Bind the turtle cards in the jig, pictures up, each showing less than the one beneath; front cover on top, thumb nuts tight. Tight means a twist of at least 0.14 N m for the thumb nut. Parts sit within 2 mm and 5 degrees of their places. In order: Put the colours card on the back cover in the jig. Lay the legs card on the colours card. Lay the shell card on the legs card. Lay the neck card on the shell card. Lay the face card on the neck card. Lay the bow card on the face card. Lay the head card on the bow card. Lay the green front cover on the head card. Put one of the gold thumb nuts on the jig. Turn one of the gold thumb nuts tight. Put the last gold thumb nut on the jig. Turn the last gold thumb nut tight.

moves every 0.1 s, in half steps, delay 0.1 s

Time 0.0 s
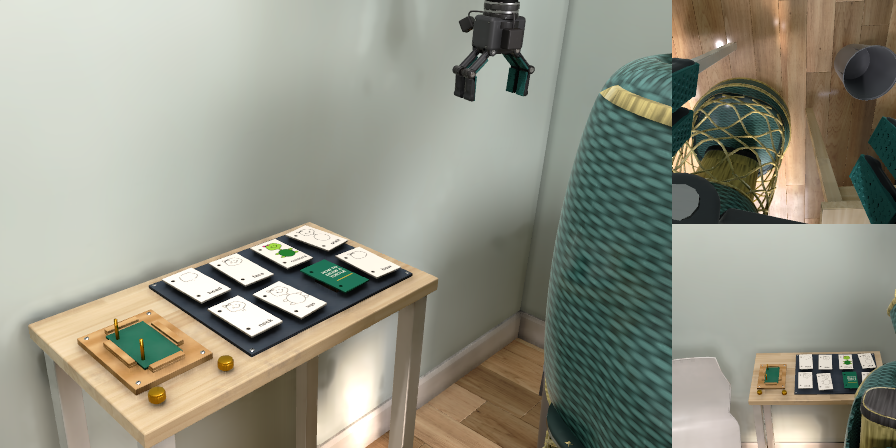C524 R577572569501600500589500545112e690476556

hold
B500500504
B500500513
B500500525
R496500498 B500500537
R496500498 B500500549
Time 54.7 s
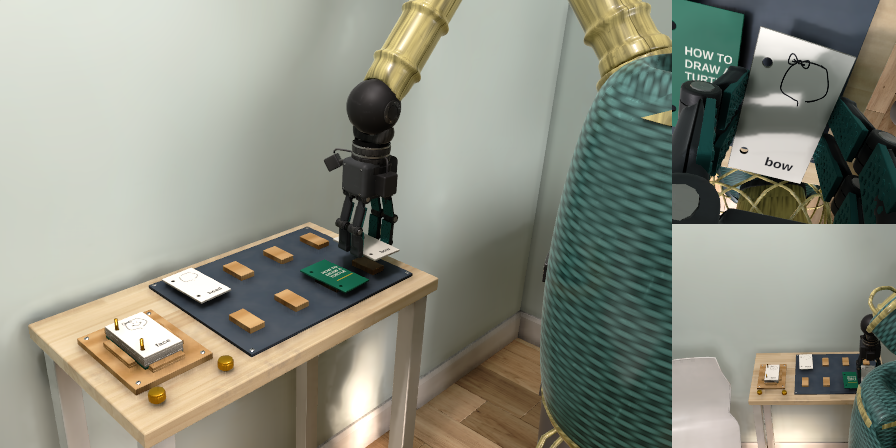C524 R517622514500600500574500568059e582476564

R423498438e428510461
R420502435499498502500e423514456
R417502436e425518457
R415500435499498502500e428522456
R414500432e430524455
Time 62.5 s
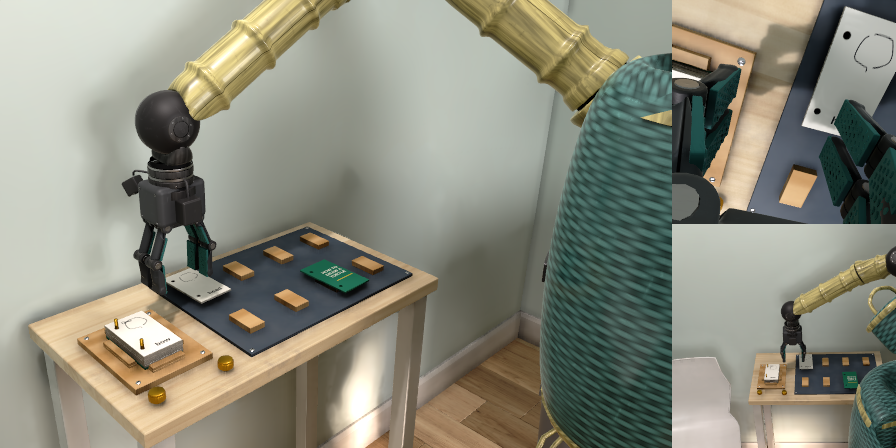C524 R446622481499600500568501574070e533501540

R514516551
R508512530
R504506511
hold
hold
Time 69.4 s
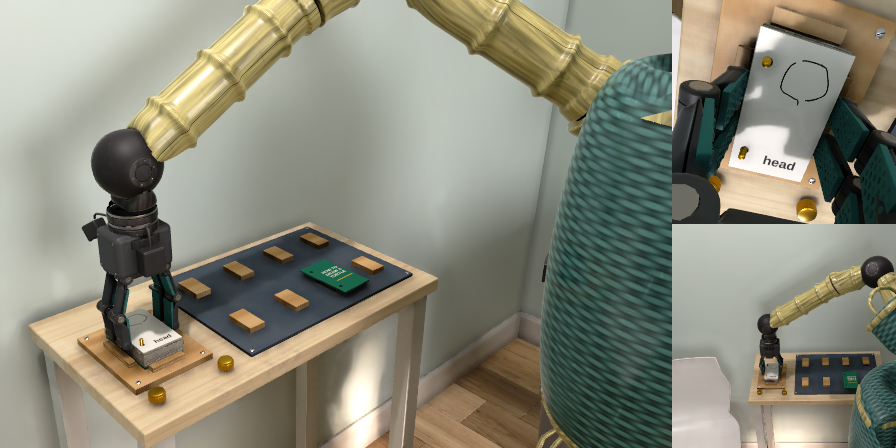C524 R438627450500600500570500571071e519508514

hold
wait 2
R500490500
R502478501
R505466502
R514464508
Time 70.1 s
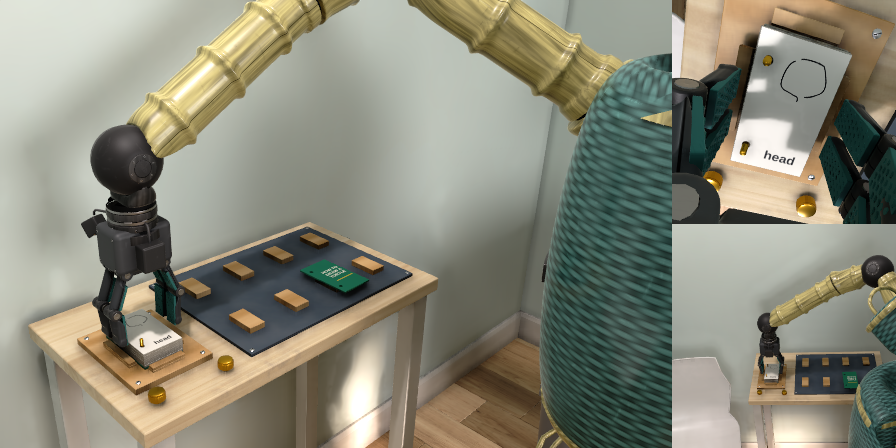C524 R438625450500600500570500571070e520506515

R529474522e522474528
R547488537e528472539
R562498548e537466545
R574500556500498500500e545462551
R582500562e549462556
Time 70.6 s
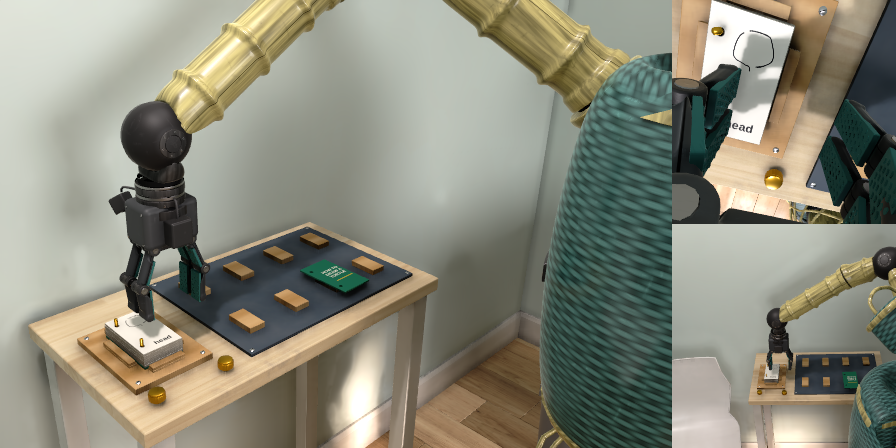C524 R449620459499600500570501571070e530496525

R583500564e552464555
R583500564e554468555
R583500564501498498500e555470554
R581500563e556472550
R582502562e559474549
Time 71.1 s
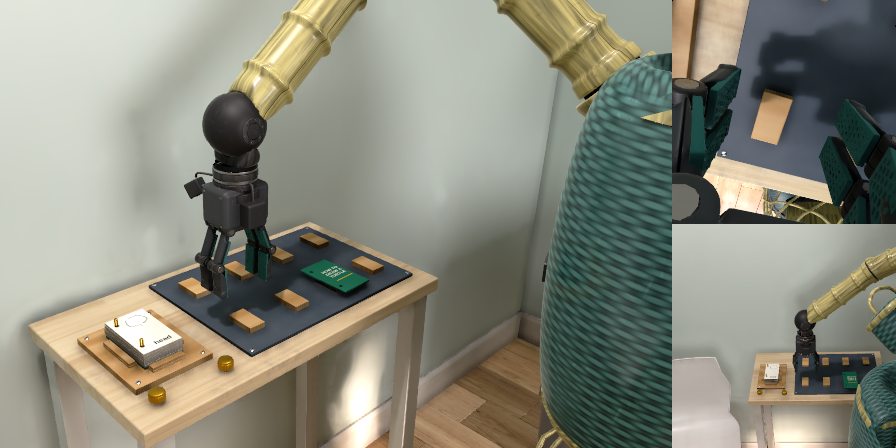C524 R472620477499600500569501572070e546486540

R583502564501498498500e561476550
R581500563e562478548
R578504560e556482545
R574510556
R564516549
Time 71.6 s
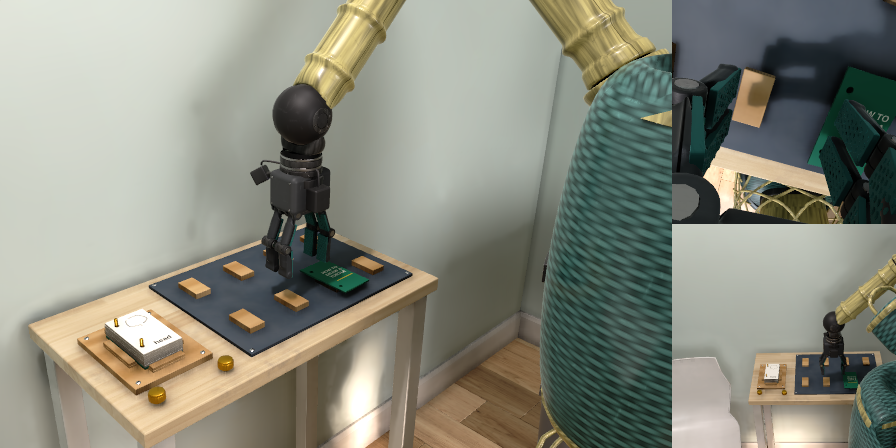C524 R494621494499600500568501573070e562480553

R552520539501498498500
R536516527e520502520
R519510515501500498500
R509504509
hold
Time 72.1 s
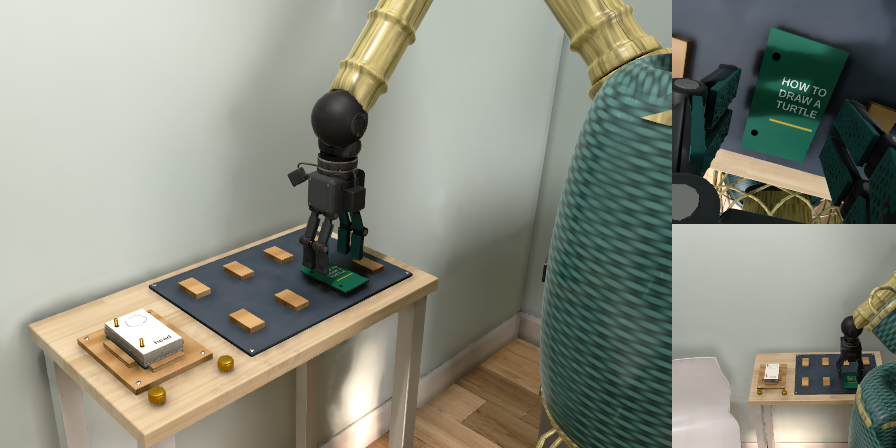C524 R504625502500600500568500573070e567480557

hold
hold
R500508500
R500516500
R499524497
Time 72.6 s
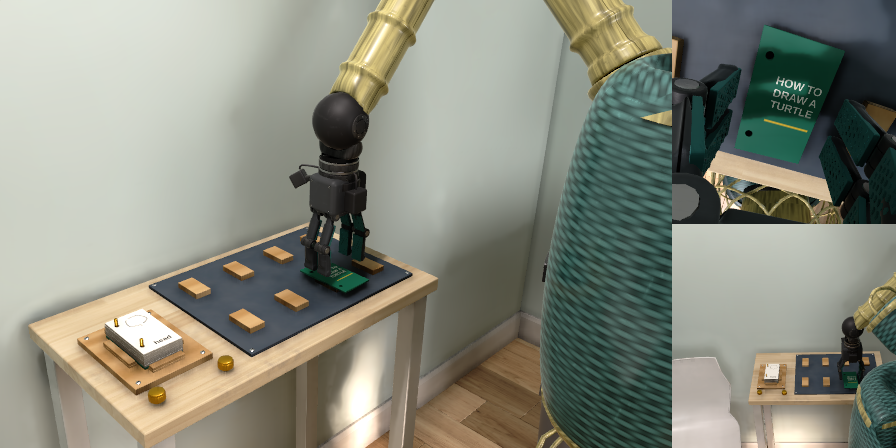C524 R504626502500600500568500573070e567480557

R499526497
R500522500
R501516503
R500508500
hold
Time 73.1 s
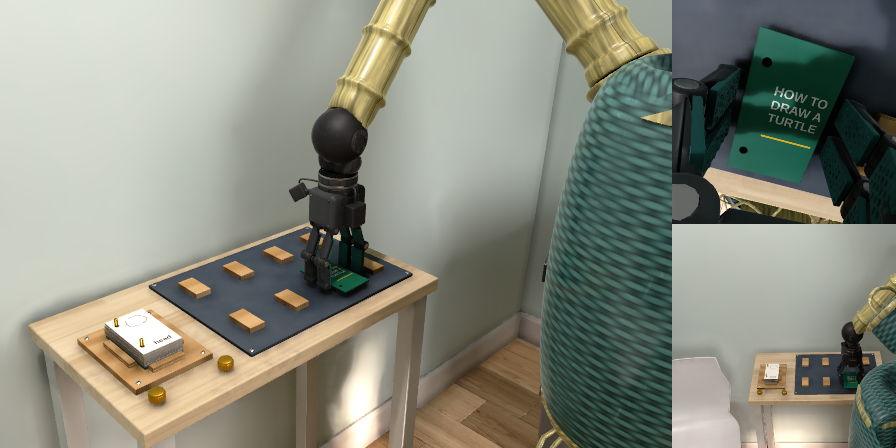C524 R504632502500600500568500573070e562482554

R499498497
R501498498500500500480
hold
R500500500
hold
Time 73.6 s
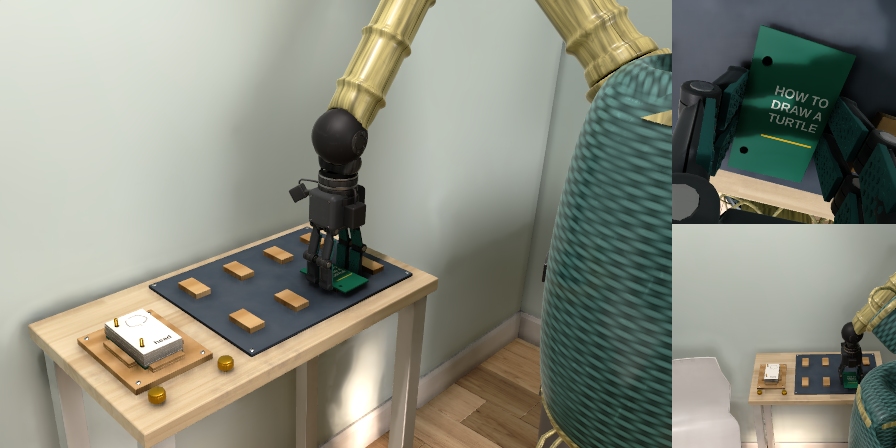C524 R504632502500600500568500573059e562482554

hold
hold
R500490500e509500509
R500476500e518496513
R497458497e527488512
R489450491e525486507
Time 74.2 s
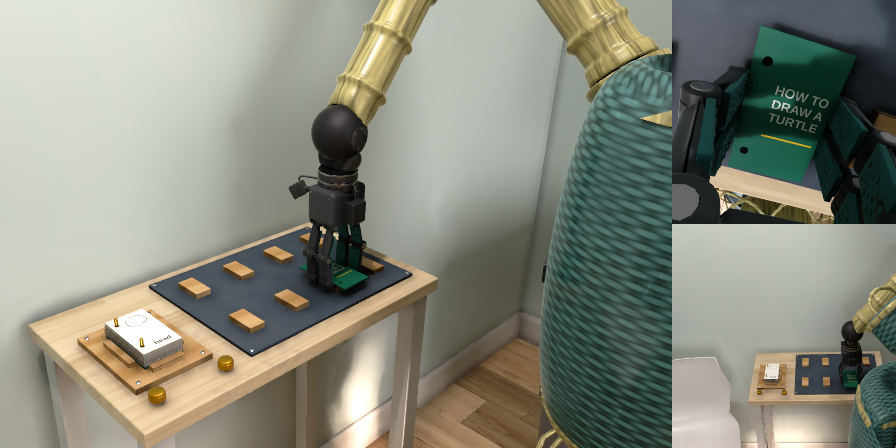C524 R504628502500600500568500573059e566480556

R471460478e501494494
R450478464500502500500e474504479
R433492450e448514465
R420500439e435520455
R414502434e428524450
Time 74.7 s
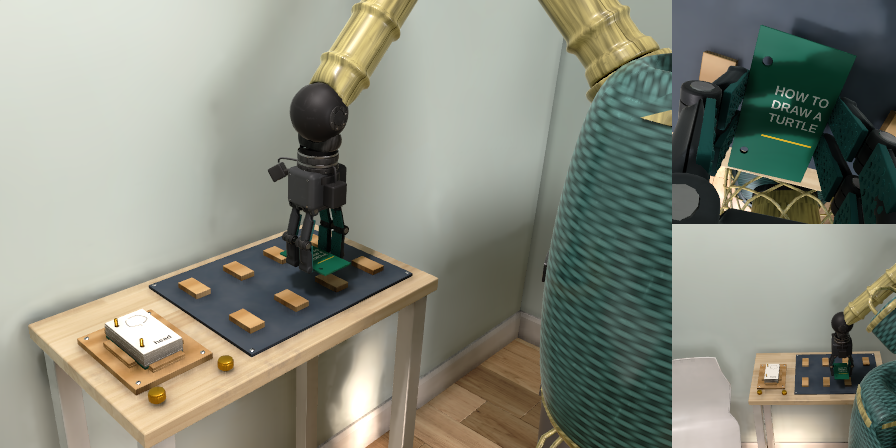C524 R492621493500600500569500573059e557482549

R413502432499502502500e431528449
R412500433e434528448
R414500434499502502500e436532447
R412502433e437534445
R411502431e440538444
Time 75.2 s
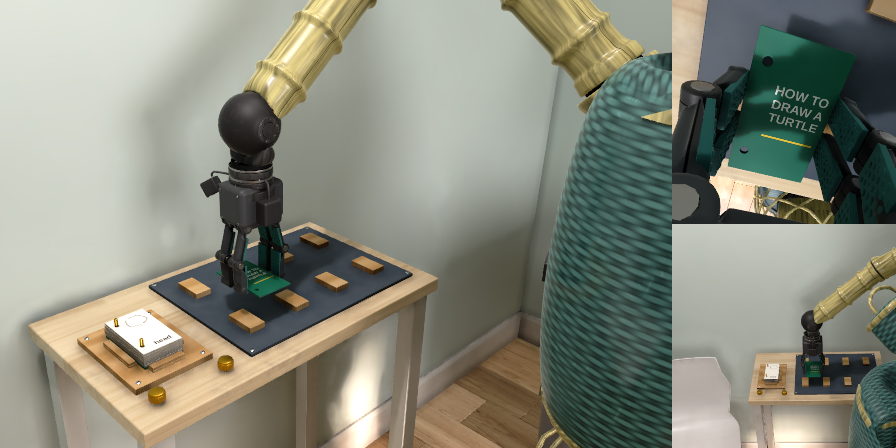C524 R468621475501600500570499572059e539491535

R412502433499502502500e442540443
R415502435e447540443
R423500443e453536448
R438500452e463532457
R458500468e476522471
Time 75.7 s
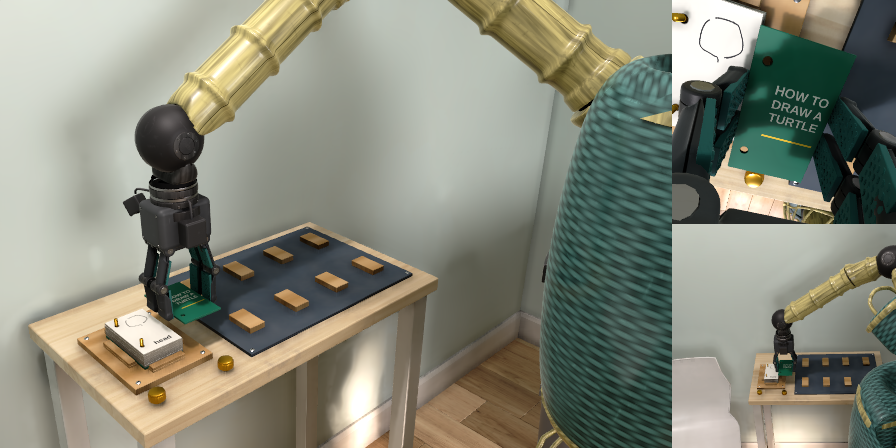C524 R446621457501600500570499571059e525501521

R473500483e486514483
R488500492
hold
hold
hold
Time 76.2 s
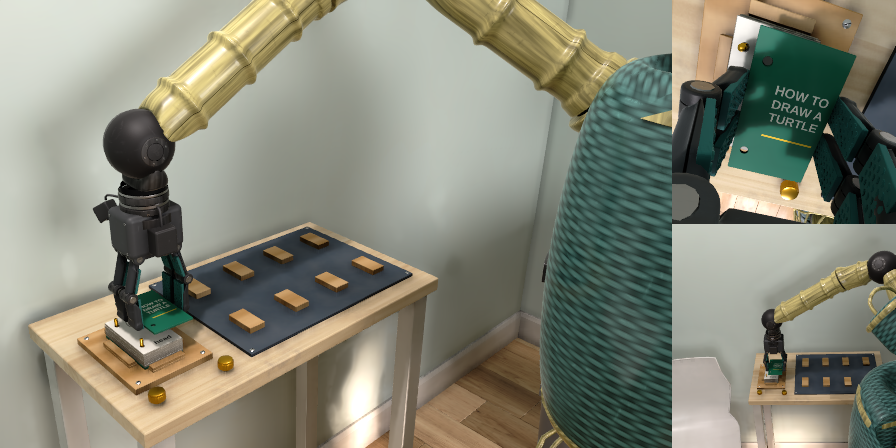C524 R441622454500600500570500571059e523503518

R499500502
hold
R499500502
R499500502
hold
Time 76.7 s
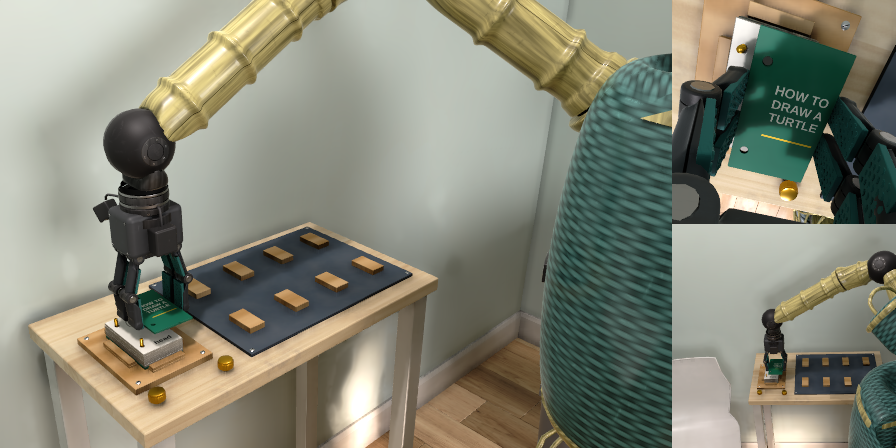C524 R441622454500600500570500571059e523503518

hold
hold
R494500493
R489502486
R486504483
R485506484
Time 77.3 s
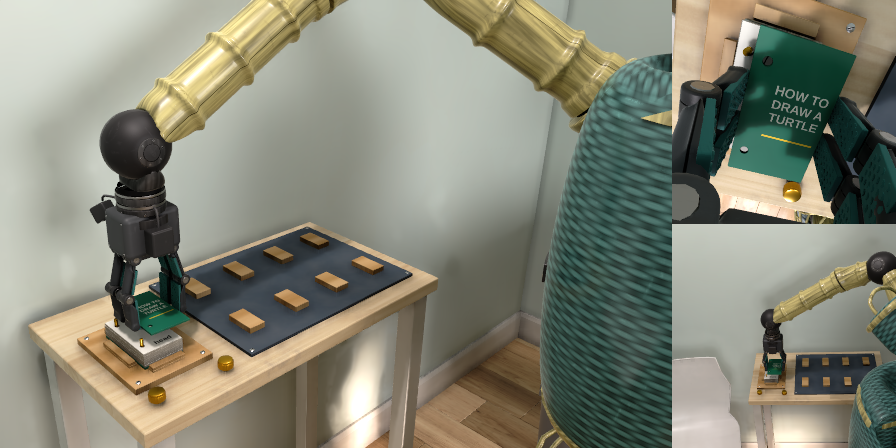C524 R439622452500600500570500571059e522505516

R492508490
R495508496
R500508500
R500510500
R501514498
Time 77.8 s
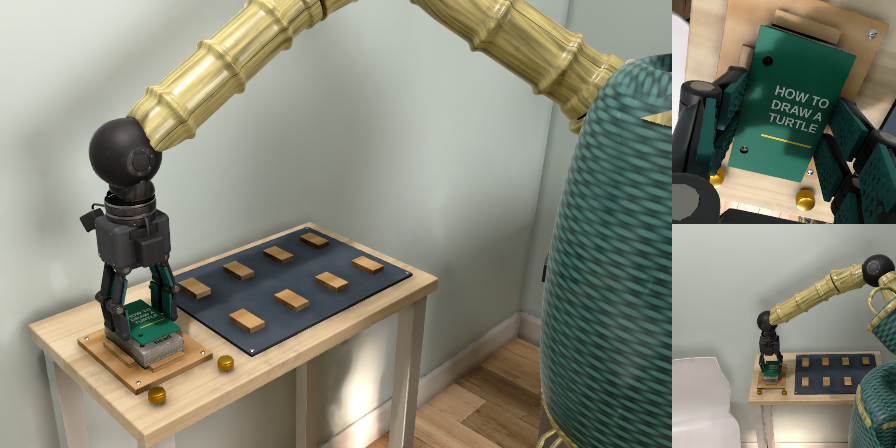C524 R438624451500600500570500571059e520506514

R501512498
R501508498e497506503
R499502502e498506505
R499500502e499502502
hold
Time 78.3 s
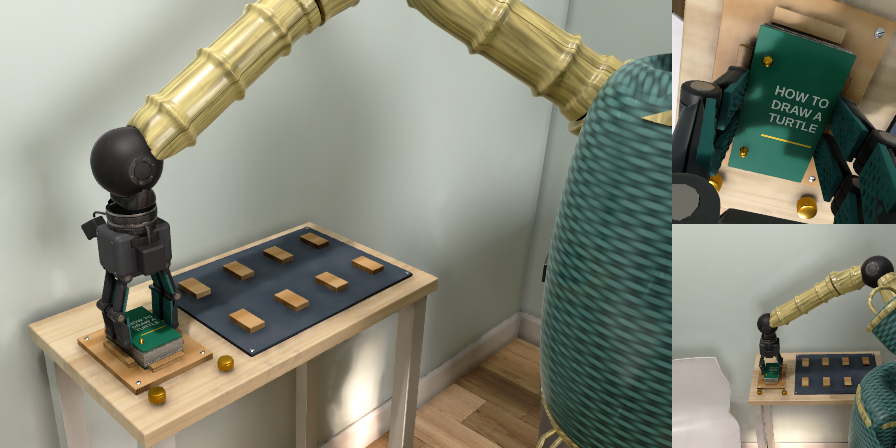C524 R437627450500600500570500571059e519508515

hold
hold
hold
R501500498
hold
hold
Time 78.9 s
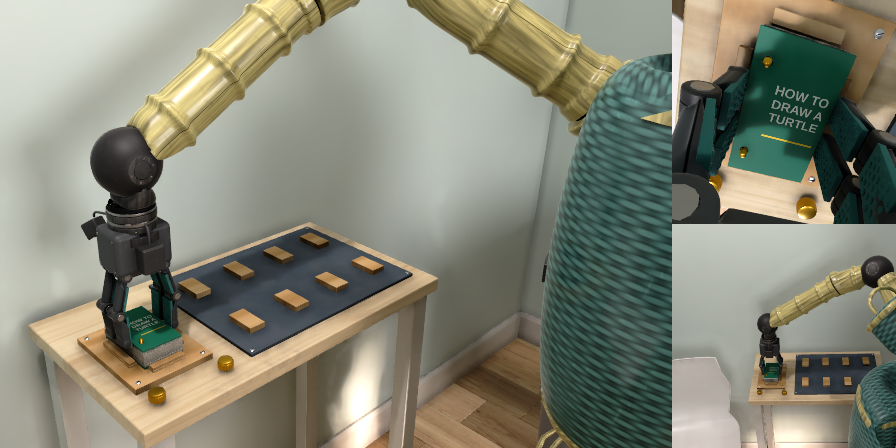C524 R438627450500600500570500571059e519507514

hold
R502498501500500500511
hold
hold
hold
hold
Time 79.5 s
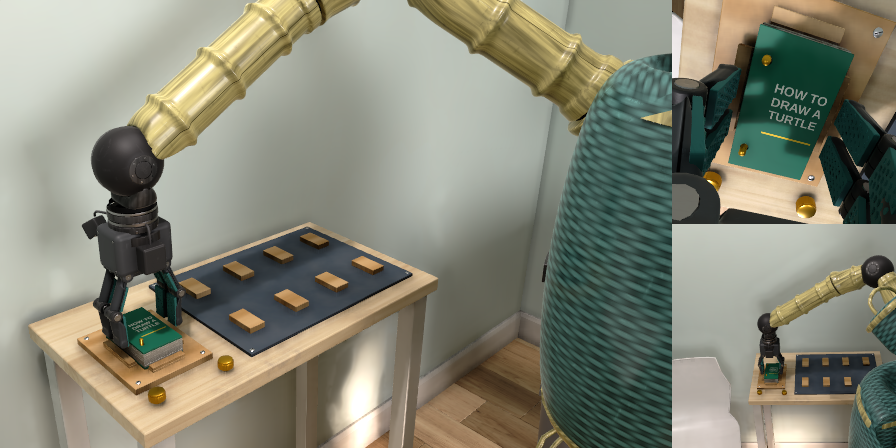C524 R438626450500600500570500571070e520507515

hold
R500490500
R501480498500500500466
R504470491
R507468479
R516478459e505486480
R525494441e499492469
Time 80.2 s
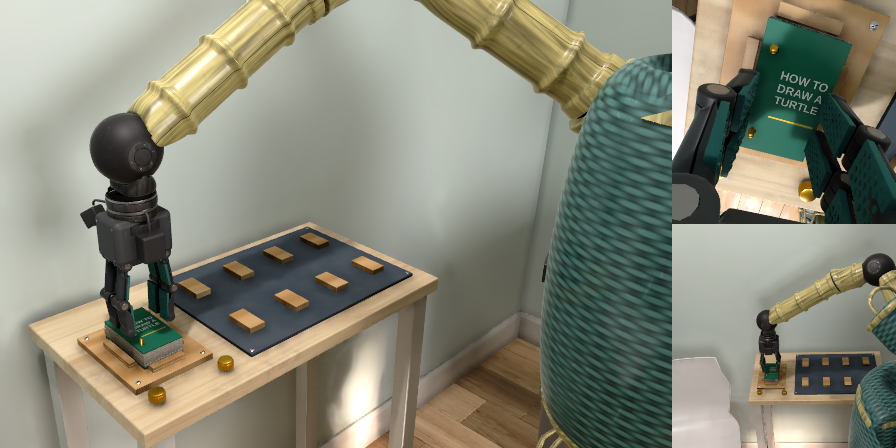C524 R439620447500600500571500571036e521503512

R530508426e495496454
R532514420e495496447
R531518426e494500451
R526520439e493504457
R516518459e494506471
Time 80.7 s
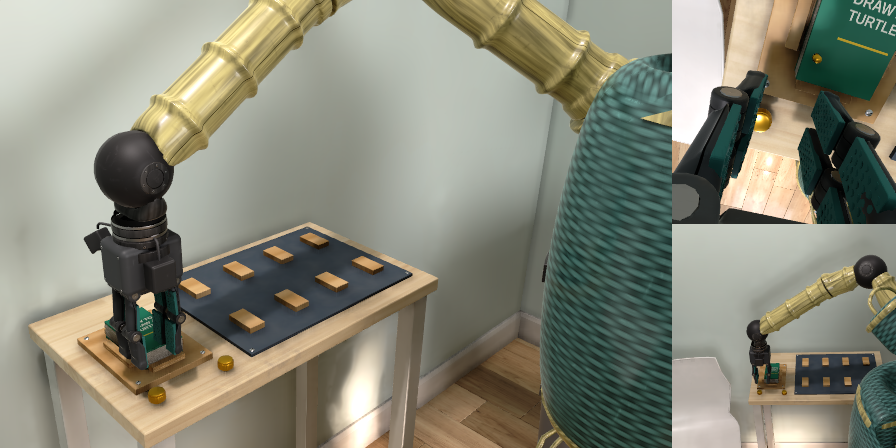C524 R447623428500600500570500571036e520503499

R509512476e497504483
R506504487e497502492
hold
hold
hold
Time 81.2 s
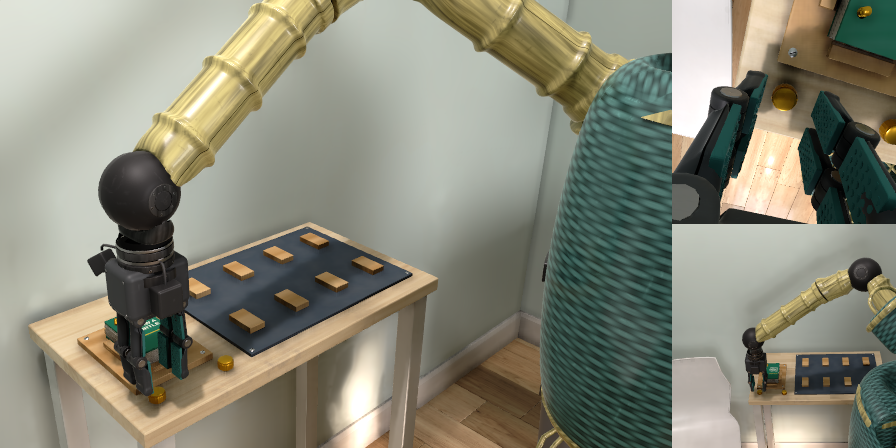C524 R449626423500600500570500571036e520503497

R500500500
R500502500
R499510502
R499518502
R497528501
R497534501
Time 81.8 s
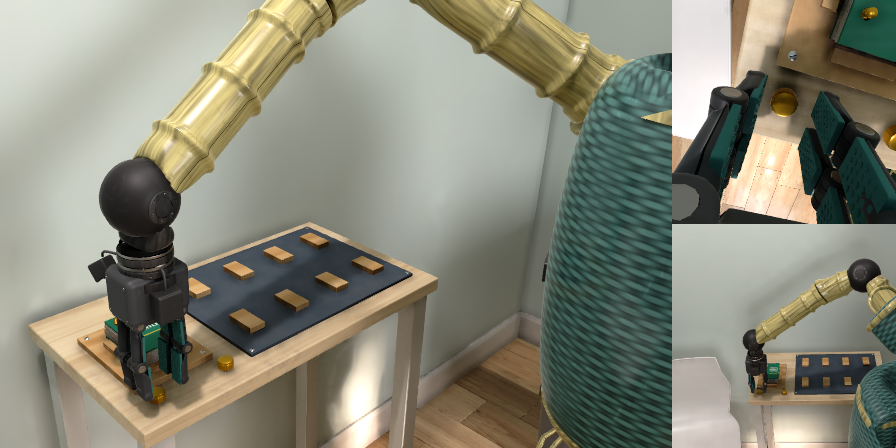C524 R449629423500600500570500571036e518505496

R499528502
R500520500
hold
R500502500
R500500500500500500474
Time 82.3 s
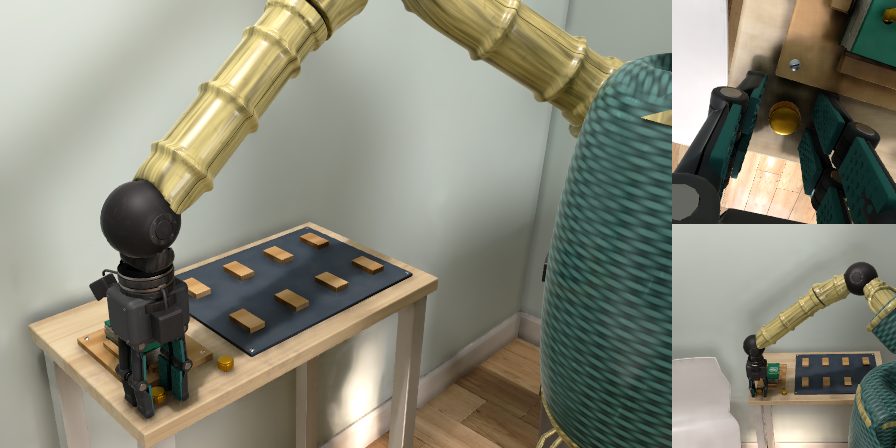C524 R448634423500600500570500571036e517507495

Re498504505
hold
hold
R500498500
hold
hold
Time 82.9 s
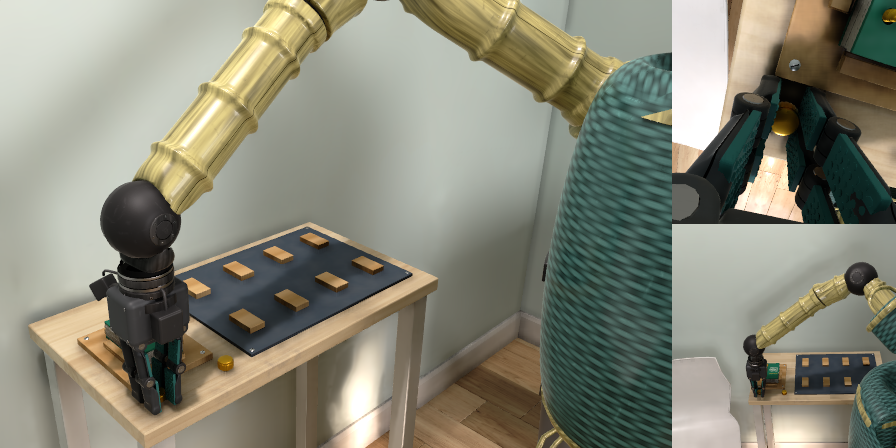C524 R448634423500600500570500571017e517508496

hold
R500490500
R502478501
R502458501
R500444500e517476510
R498444505e515480516
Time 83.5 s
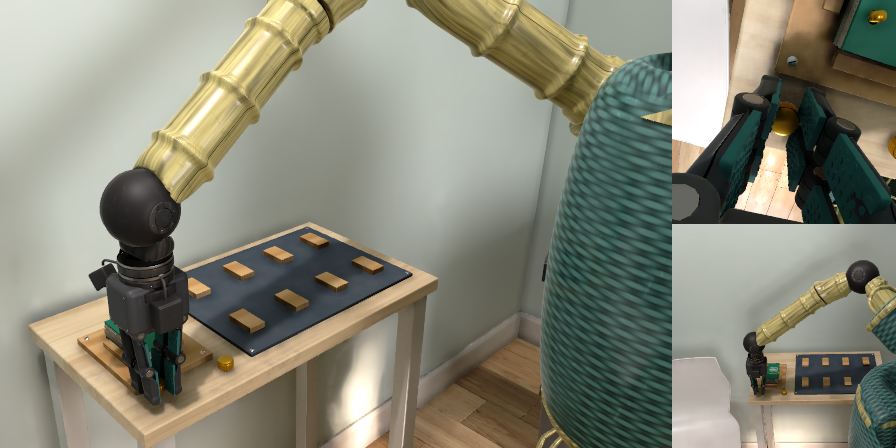C524 R448628424500600500570500571017e519504497

R491452516e513484519
R480470535e505494527
R472490551e499506535
R466500566e495512540
R461502570e494516541
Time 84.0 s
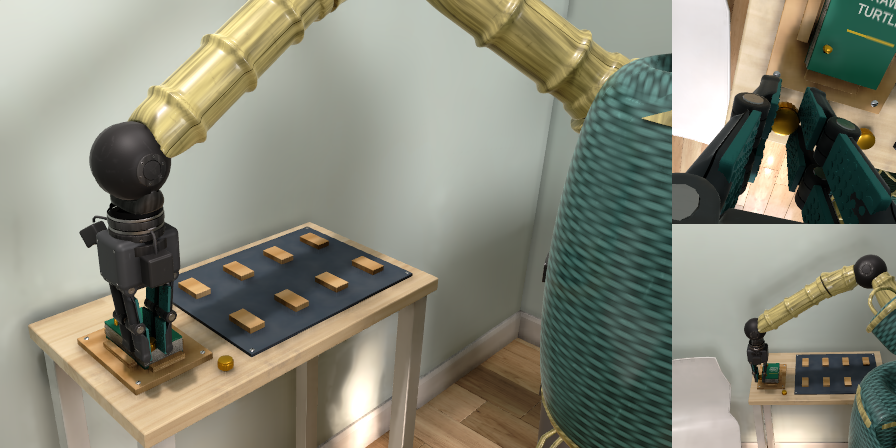C524 R444619432500600500570500571017e521503505

R462502564e494516537
R469502558e497514531
R478502543e499508522
R486500526e499504513
R493500510e498502504
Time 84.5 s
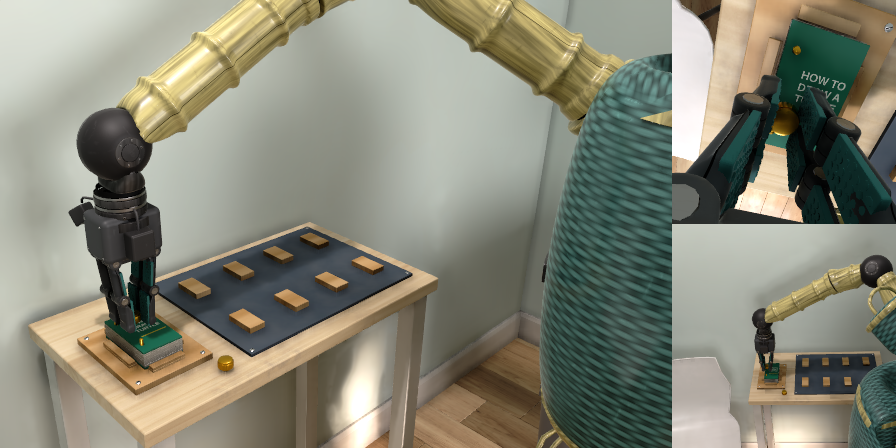C524 R435620447500600499570500571017e520506513

R499500502
hold
hold
R493500506
R484500510
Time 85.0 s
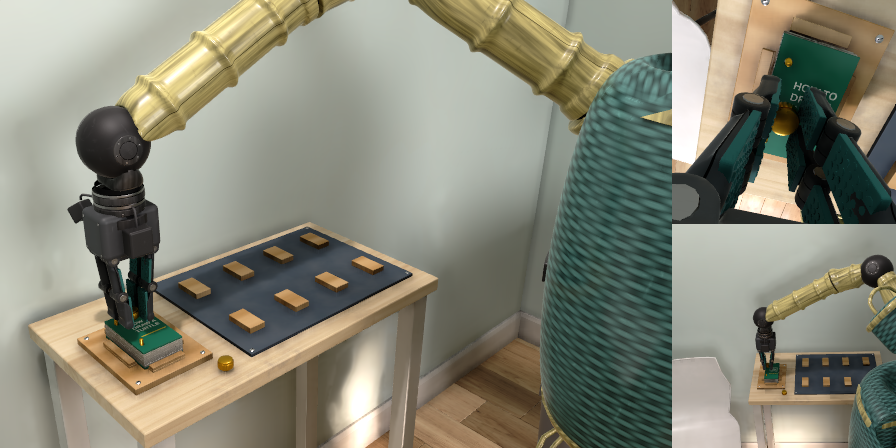C524 R434620449500600500570500571017e520506513

R477500516
R473502516
R476504513
R482504510
R493506506
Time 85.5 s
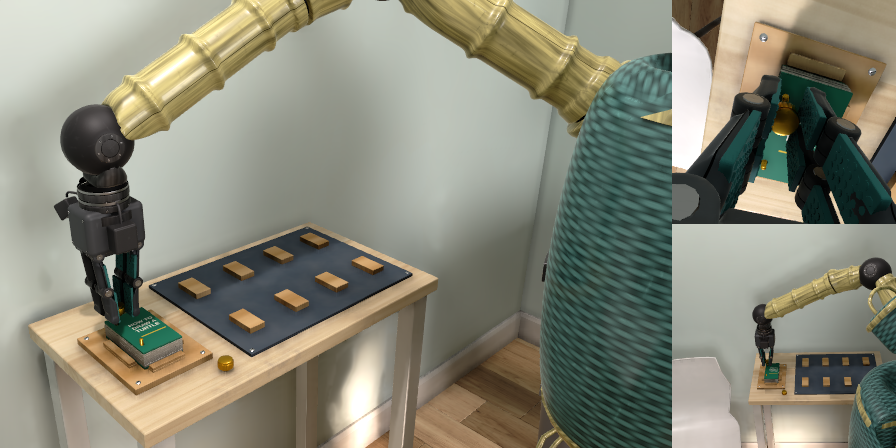C524 R428621452500600500570500571017e518510514

R498508505e498508505
R499510502e497508503
R500510500e497506501
R500510500e496506498
R500510500e497506501
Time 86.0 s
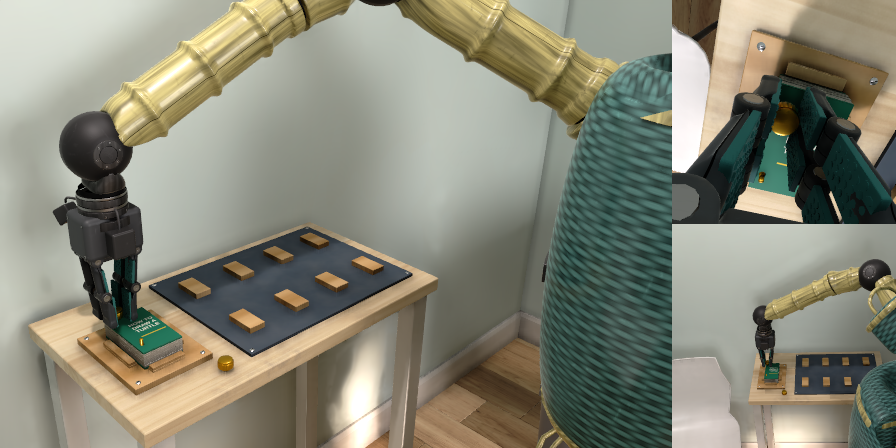C524 R428623453500600500570500571017e517512514

R500506500
hold
hold
R500500500500512500500
R500500500500524500500
R500500500500532500500
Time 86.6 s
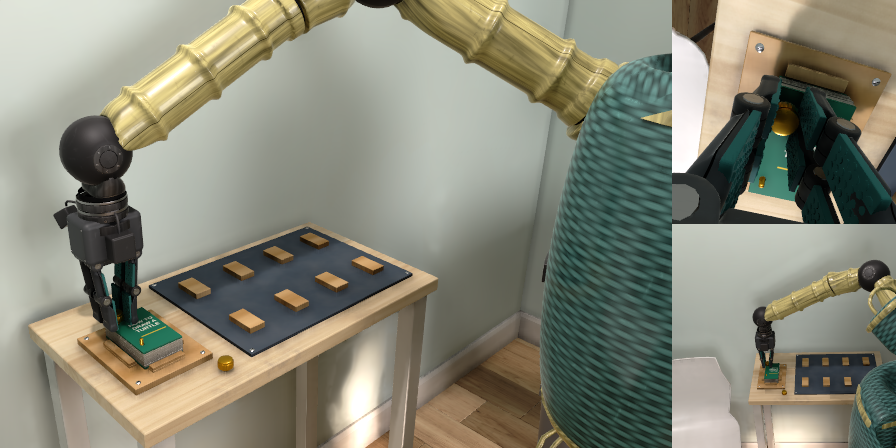C524 R428624453500600500575500567017e517511512

R500500500499538502500e504488486
R500500500499554502500
R500500500500568500500
R501500498500574500500e508478464
R500500500499576502500
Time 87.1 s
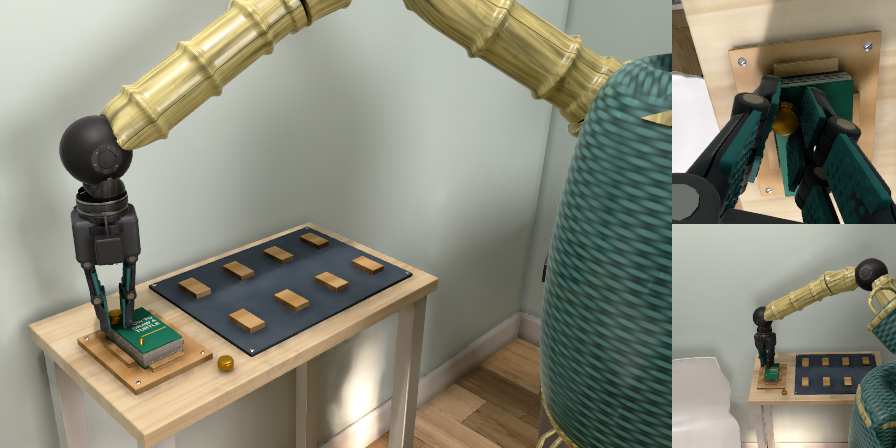C524 R428624453500600500595500530017e518508507

R502500501499572502500
R500500500500560500515e506486468
R500500500500526500500
R499500502500492500500
R500496500502472501500
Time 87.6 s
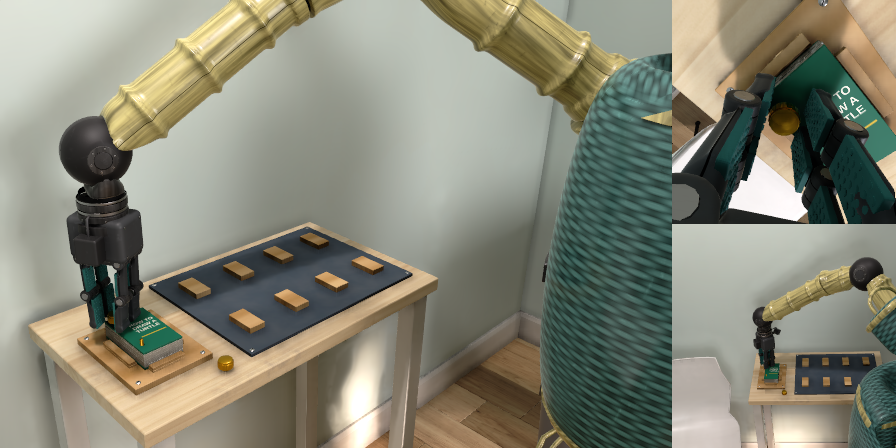C524 R428624453500600500597500476032e520504499

R502496496502458501500
R501498498500432500500e493520541
R500500500500408500500
R498500504500396500500e488534556
R502500501501394498500
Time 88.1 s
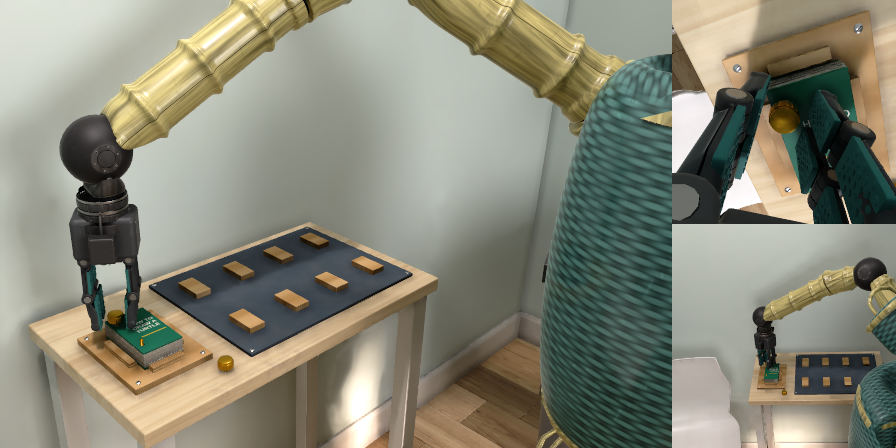C524 R428624453500600500592500538032e518509510

R500500500500396500500e487538549
R500502500500396500500
R502502501502396501500e489538543
R500500500500394500500
R500500500500394500500e492540538
